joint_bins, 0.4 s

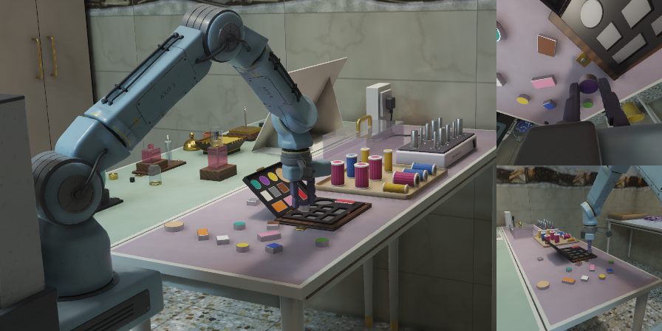R joints 21 49 12 87 -27 53 -73, 627 -145 870, 0 -1 -100, 82 -58 0, 27. Torso joints 516. Camera -925 -1009 1375, 82 52 -23, 53 -85 -5

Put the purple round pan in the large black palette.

112 162 137 62 107 171 76 76 128
